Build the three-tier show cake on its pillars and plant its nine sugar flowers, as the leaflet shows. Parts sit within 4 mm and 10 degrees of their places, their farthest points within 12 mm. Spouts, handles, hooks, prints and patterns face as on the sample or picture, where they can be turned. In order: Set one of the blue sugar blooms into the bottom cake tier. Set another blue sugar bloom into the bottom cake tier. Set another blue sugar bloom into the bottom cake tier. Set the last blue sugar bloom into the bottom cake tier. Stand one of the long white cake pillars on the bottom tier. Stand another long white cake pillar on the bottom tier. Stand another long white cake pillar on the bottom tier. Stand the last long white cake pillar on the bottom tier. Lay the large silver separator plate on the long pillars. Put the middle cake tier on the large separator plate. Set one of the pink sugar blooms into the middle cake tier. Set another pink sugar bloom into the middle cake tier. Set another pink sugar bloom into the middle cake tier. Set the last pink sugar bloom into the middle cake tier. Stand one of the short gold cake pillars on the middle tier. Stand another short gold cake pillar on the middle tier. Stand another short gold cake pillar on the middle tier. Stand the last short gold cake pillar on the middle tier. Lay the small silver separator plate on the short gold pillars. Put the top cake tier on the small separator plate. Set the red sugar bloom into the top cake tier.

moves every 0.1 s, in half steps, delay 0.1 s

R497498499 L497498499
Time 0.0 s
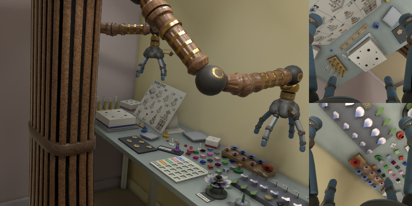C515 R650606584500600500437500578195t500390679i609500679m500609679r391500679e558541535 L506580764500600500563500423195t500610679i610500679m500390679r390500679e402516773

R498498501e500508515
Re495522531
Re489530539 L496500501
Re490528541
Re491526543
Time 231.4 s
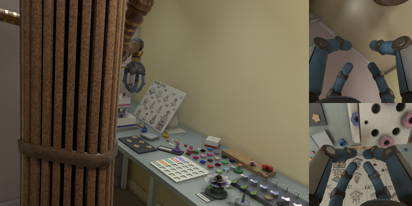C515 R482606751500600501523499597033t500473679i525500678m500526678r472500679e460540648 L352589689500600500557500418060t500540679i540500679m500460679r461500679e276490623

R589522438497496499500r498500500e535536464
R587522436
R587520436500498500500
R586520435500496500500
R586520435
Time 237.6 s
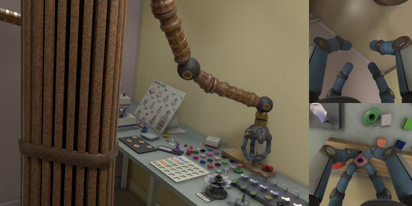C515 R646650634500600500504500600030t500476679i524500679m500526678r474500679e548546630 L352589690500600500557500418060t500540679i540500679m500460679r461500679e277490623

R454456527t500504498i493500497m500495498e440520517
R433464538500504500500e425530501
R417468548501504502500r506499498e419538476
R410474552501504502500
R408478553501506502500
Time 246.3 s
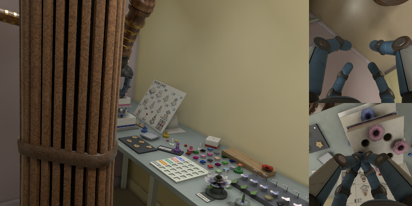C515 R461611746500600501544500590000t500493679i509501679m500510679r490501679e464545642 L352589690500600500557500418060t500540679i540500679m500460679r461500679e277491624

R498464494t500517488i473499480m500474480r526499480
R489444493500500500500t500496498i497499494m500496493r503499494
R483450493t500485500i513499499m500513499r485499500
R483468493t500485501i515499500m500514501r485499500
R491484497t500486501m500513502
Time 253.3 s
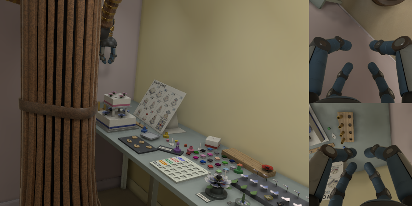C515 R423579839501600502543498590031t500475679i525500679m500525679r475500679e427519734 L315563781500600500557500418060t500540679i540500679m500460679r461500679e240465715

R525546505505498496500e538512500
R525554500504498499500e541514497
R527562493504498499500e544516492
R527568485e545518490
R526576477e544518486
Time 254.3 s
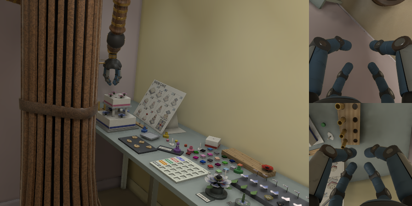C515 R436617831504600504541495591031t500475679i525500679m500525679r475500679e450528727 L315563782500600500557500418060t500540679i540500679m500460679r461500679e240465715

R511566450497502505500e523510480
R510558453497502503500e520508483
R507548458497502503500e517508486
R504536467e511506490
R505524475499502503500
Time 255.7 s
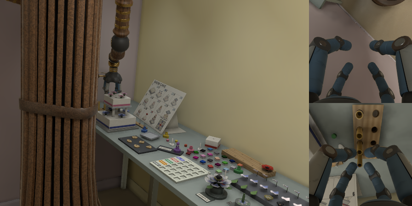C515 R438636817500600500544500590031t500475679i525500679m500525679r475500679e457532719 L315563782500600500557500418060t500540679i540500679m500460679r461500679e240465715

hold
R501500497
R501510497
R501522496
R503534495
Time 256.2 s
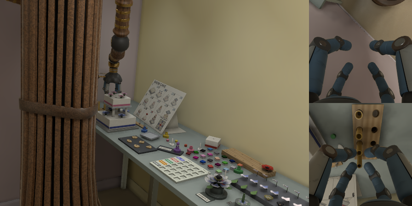C515 R438638817500600500544500590031t500475679i525500679m500525679r475500679e457532720 L315563782500600500557500418060t500540679i540500679m500460679r461500679e240465715

R503540495
R503534495
R501524496t500504500i497500500m500498500r502500500
R501514496t500506500i495500500m500495500r505500500
R501506497i495500500
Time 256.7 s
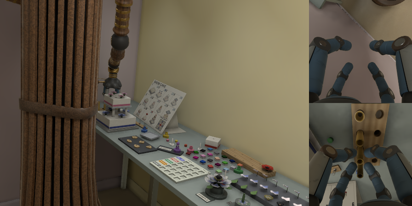C515 R438647816500600500544500590028t500477679i524500679m500525679r475500679e456530724 L315563782500600500557500418060t500540679i540500679m500460679r461500679e240465715

Rt500506500i494500500m500495500r505500500
Rt500506500i494500500m500495500r505500500
R503498497t500506500i494500500m500495500r505500500
Rt500506500i494500500m500495500r505500500
Rt500501500i494500500m500499500r505500500
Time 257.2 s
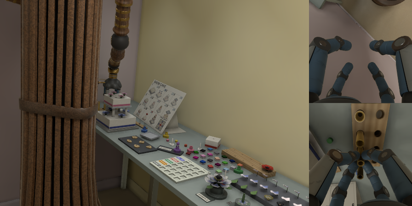C515 R438648816500600500544500590013t500485680i516500680m500518679r482500679e456530724 L315563782500600500557500418060t500540679i540500679m500460679r461500679e240465715

Rt500506497i492500496m500492496r507500496
R501484497t500515490i479500486m500478487r521500487
R501456497t500524484i467500475m500467477r532500476
R501436497t500526482i464500472m500464473r535500473
R503428495
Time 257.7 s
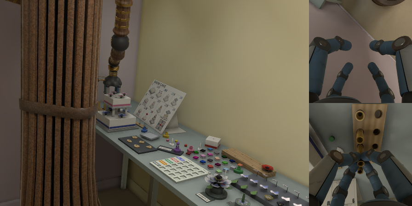C515 R438641816500600500544500590009t500488678i513500679m500517679r485500678e457531721 L315563782500600500557500418060t500540679i540500679m500460679r461500679e240465715

R503420491t500524483r534500475
R503408484
R507404475
R510404465
R511408455
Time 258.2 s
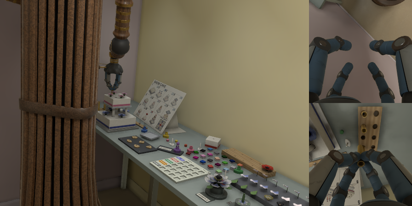C515 R439617812500600501544499590009t500488678i513500679m500516678r485500678e459535710 L315563782500600500557500418060t500540679i540500679m500460679r461500679e240465715

R513416443
R515428430
R519438421
R520448412
R520460405
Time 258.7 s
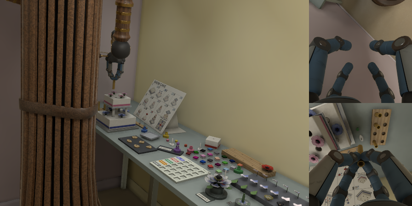C515 R443597794500600501544499590008t500488678i513500679m500516678r485500678e461539693 L315563782500600500557500418060t500540679i540500679m500460679r461500679e240465715

R521470403
R523476400
R524480398
R524484398
R523490400
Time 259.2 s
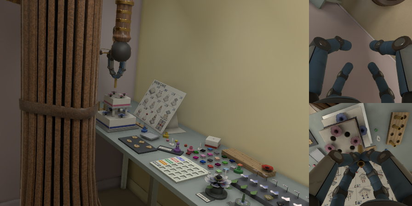C515 R449589768500600501544499590008t500488678i513500679m500516678r485500678e464539668 L315563782500600500557500418060t500540679i540500679m500460679r461500679e240465715

R521500403
R517510423
R512518452
R508518479
R504510492
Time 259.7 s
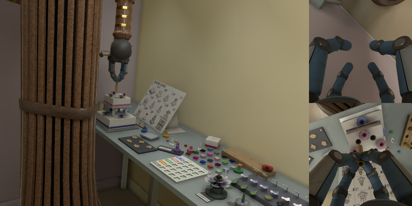C515 R453591748500600500544500590008t500488678i513500679m500516678r485500678e467534646 L315563781500600500557500418060t500540679i540500679m500460679r461500679e240465715

hold
hold
hold
hold
hold
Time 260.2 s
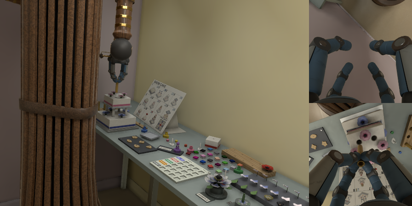C515 R453592748500600500544500590008t500488678i513500679m500516678r485500678e467534645 L315563782500600500557500418060t500540679i540500679m500460679r461500679e240465715

R501500497
R501500497
hold
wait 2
R502514493502500499500
R501530489504500501500
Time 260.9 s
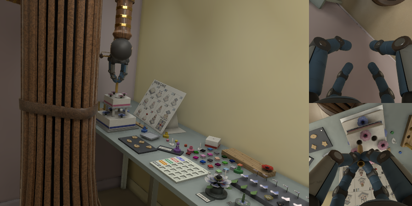C515 R453592748500600500544500590008t500488678i513500679m500516678r485500678e467534645 L315563782500600500557500418060t500540679i540500679m500460679r461500679e240465715

R499536490
R500536494503500501500
R501532496
R501532497502500499500
R501536497
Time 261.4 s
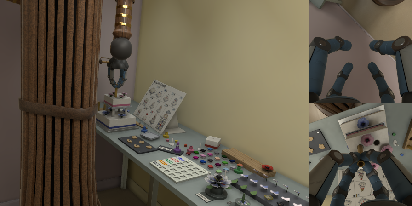C515 R453601747500600502544498590008t500488678i513500679m500516678r485500678e467533642 L315563781500600500557500418060t500540679i540500679m500460679r461500679e240465715

R503544495t500523484i465500472r534499475
R503542497
R503536497
R501530496
R501526496t500524483i465500474r534500475
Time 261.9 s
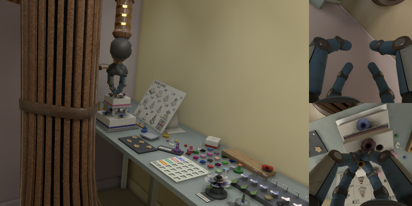C515 R453610747500600502544498590008t500488678i513500678m500516678r485500678e467533642 L315563781500600500557500418060t500540679i540500679m500460679r461500679e240465715

R503526495
hold
hold
R503512497t500519488i473500481m500473482r527500482
R503502497t500507497i490500495m500490495r510500495
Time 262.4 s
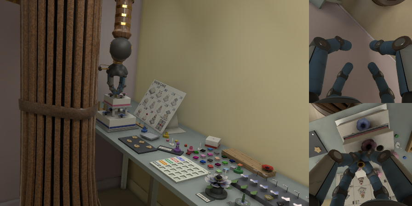C515 R453610747500600503544497590008t500488678i513500678m500516678r485500678e467533642 L315563781500600500557500418060t500540679i540500679m500460679r461500679e240465715

R501502497t500499500i501500500m499500500r499500500
Rt500499500m500501500
Rt500499499i501500499m500501499r499500499
Rt500498499i502500499m500502499r499500499
Rt500493500i506500500m500505500r495500500
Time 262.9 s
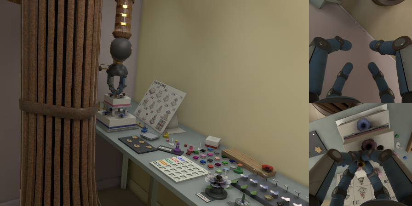C515 R453610747500600503544498590013t500485678i516500678m500518678r482500678e467533642 L315563782500600500557500418060t500540679i540500679m500460679r461500679e240465715

Rt500491500i509500500m500508500r492500500
Ri507500501m500506501r493500501
Ri504500501m500502501r497500501
Rt500500501i501500501m500499501r500500501
hold
hold
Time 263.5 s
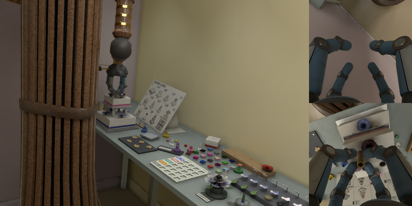C515 R453611747500600503544498590028t500477679i524500679m500524679r476500679e467533642 L315563782500600500557500418060t500540679i540500679m500460679r461500679e240465715

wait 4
R502500499
hold
hold
hold
R501472497
R501448502t500497500i502500500m500502500r498500500
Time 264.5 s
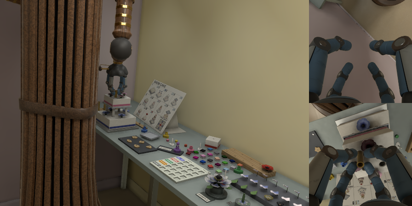C515 R453610747500600502544498590027t500477679i524500679m500524679r476500679e467533642 L315563782500600500557500418060t500540679i540500679m500460679r461500679e240465715

R491454526
R480476555
R469496581498502501500
R466510597
R463518600
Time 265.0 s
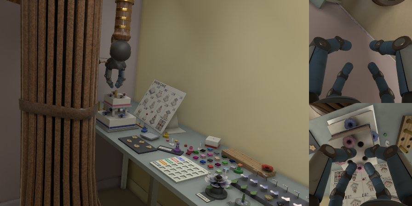C515 R447603761500600502545498590032t500474679i525500679m500526679r474500679e465536654 L315563781500600500557500418060t500540679i540500679m500460679r461500679e240465715

R462522598500502500500
R464522596
R465526595501502502500
R467532593501502502500
R466540591500502500500
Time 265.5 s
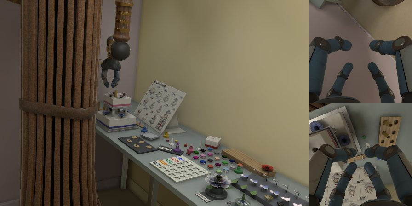C515 R437610789500600500546500589032t500474679i526500679m500526679r474500679e462539684 L315563782500600500557500418060t500540679i540500679m500460679r461500679e240465715

R466552584
R470564577503502501500
R478576562
R486582542501502502500 L503498495
R493568519
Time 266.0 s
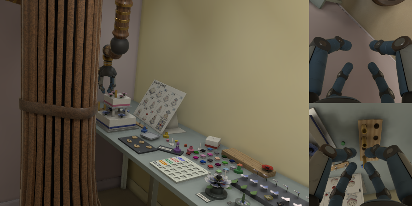C515 R429628811501600499548500588032t500474679i526500679m500526679r474500679e457535711 L315563782500600500557500418060t500540679i540500679m500460679r461500679e240465715

R499546504
R501522496
hold
R503500497503500501500
hold
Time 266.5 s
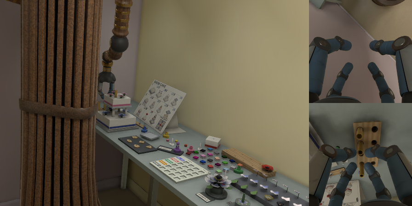C515 R428636812500600499548500588032t500474679i526500679m500526679r474500679e456533718 L315563781500600500557500418060t500540679i540500679m500460679r461500679e240465715

R501502497
R501510497
R501520497
R501532497
R501540497
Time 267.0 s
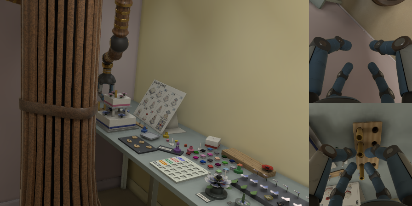C515 R428640813500600500548500588032t500474679i526500679m500526679r474500679e456533718 L315563782500600500557500418060t500540679i540500679m500460679r461500679e240465715

R501536497
R503526497t500504500i497500500m500497500r503500500
R501514497t500506500i495500500m500495500r505500500
Ri494500500m500494500
R501500497t500506500i494500500m500494500r505500500
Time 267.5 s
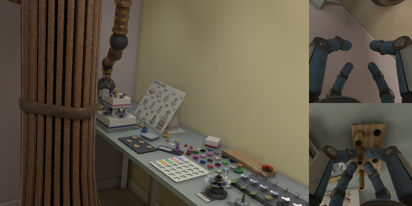C515 R428648813500600500548500588025t500478679i523500679m500523679r477500679e455531723 L315563782500600500557500418060t500540679i540500679m500460679r461500679e240465715

Rt500506500i494500500m500494500r505500500
Rt500506500i494500500m500494500r505500500
Rt500506500i494500500m500494500r506500500
R501494497t500501499i494500499m500498499r506500500
R503470497t500506497i492500496m500491496r507500497
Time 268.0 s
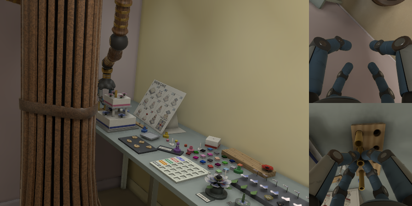C515 R428648813500600500548500588012t500485680i516500680m500517681r483500680e455531723 L315563781500600500557500418060t500540679i540500679m500460679r461500679e240465715

R503442497t500515490i479500486m500477485r520500486
R503424495t500524484i467500475m500465475r532500475
R504418492t500526482i464500472m500462471r536500472
R508408487500502500500i465500473m500463472r534500474
R513398481
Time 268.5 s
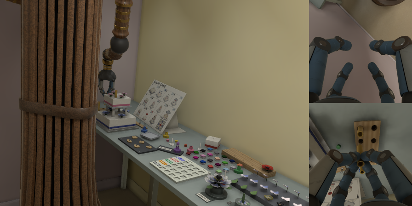C515 R428630812500600501548499588009t500487678i514500679m500515679r485500678e457534715 L315563781500600500557500418060t500540679i540500679m500460679r461500679e240465715

R521396468498502501500
R528400455
R536412442497502499500
R543424432
R550440421497502499500
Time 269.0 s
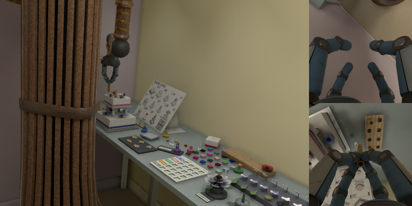C515 R435603801500600501550499587008t500487678i514500678m500515679r485500678e460538700 L315563781500600500557500418060t500540679i540500679m500460679r461500679e240465715

R556454413497504499500
R559466408
R560476405498502501500
R559484403
R561490403497502499500
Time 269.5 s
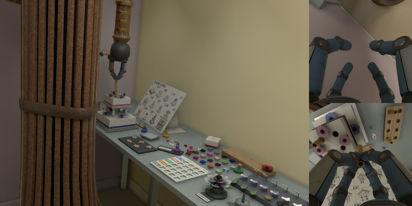C515 R450593776499600501551500586008t500487678i514500678m500515679r485500678e463539676 L315563781500600500557500418060t500540679i540500679m500460679r461500679e240465715

R560498405
R556506413499502498500e510484415
R539518437
R523524465
R510516486
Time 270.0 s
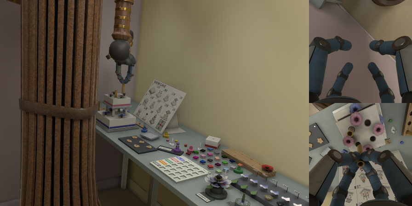C515 R463595755500600501552499585008t500487678i514500678m500515679r485500678e465536652 L315563781500600500557500418060t500540679i540500679m500460679r461500679e240465715

hold
hold
hold
R501510496502500499500
R500522494504500499500
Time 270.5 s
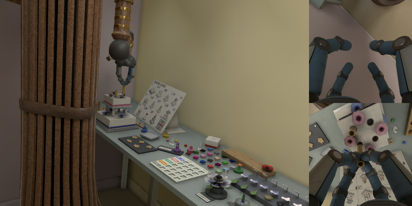C515 R464596755500600500553499585008t500487678i514500678m500515679r485500678e465536651 L315563782500600500557500418060t500540679i540500679m500460679r461500679e240465715

R500524494504500499500
R501522497
R501526497
R501532497
R501538497
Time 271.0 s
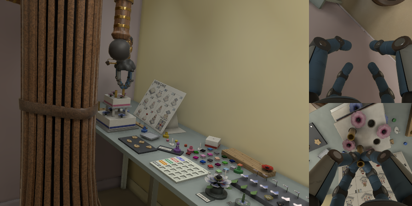C515 R464603755501600502553498585008t500487678i513500678m500515679r485500678e465535649 L315563781500600500557500418060t500540679i540500679m500460679r461500679e240465715

R503542497
R503536495
R503530495
R503526497
R503526495
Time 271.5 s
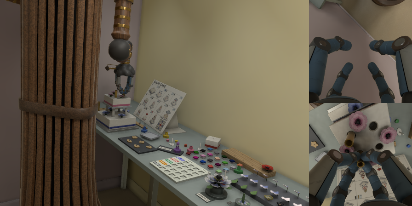C515 R464611755501600502553497585008t500487678i513500678m499515679r485500678e465535649 L315563781500600500557500418060t500540679i540500679m500460679r461500679e240465715

R503526495
hold
hold
R503512495t500519488i473500482m501471481r527500483
R503504495t500507496i490500495m500490495r510500495
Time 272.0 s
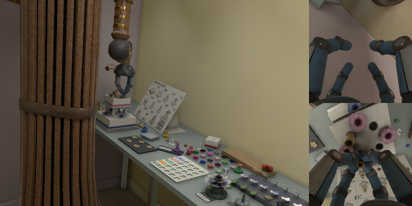C515 R464611755501600503553497585008t500487678i513500678m499515679r485500677e465535649 L315563781500600500557500418060t500540679i540500679m500460679r461500679e240465715

R501502497t500499500i500500499m499500500r499500500
Rt500499500i501500500m500501500
Rt500499499i501500499m500501499r499500499
Rt500498499i502500499m500502499r499500499
Rt500494500i506500500m500505500r495500500
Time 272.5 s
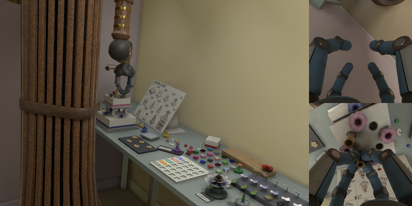C515 R464611755501600502553497585013t500484678i516500678m499517679r482500678e465535649 L315563781500600500557500418060t500540679i540500679m500460679r461500679e240465715

Rt500492500i508500500m501507499r492500500
Ri507500501m501505500r492500501
Rt500497500i504500501r497500501
Rr501500501
hold
hold
